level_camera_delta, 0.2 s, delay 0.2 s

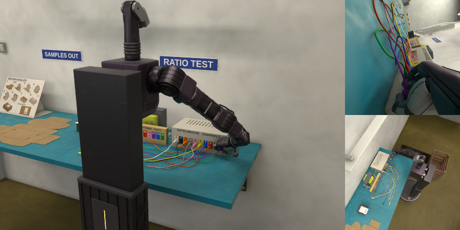R 265 691 1553, 5 81 59, -90 -22 38, 9, tips 15 24 91, 15 54 91, 5 36 62, -8 34 55, -17 32 51. Base. Camera 724, 0 30 95, 100 0 0

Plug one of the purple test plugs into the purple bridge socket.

R487495490498504501503t500500501i499505500m500501500r500500500l499501502 B500500501
